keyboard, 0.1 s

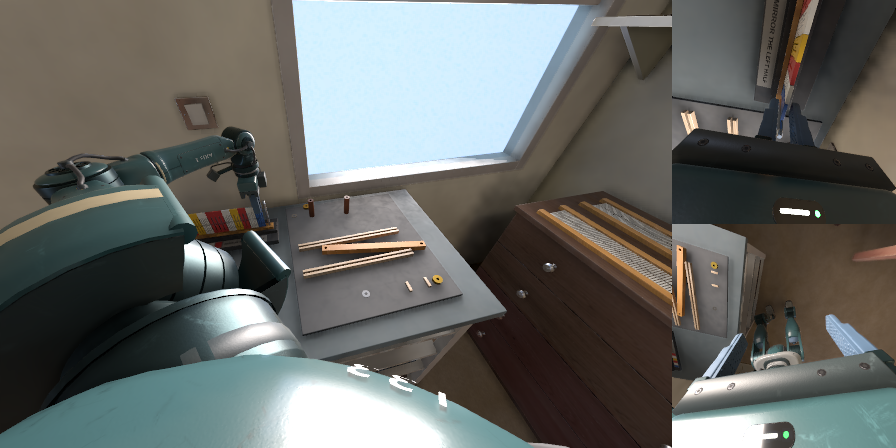R 363 76 56, 0 100 0, 68 0 -73, 110. L -246 430 555, -1 100 0, -21 0 98, 16. Base. Head 47 42. Camera 549, 0 67 74, 100 0 0

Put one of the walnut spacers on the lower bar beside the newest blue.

L> r3
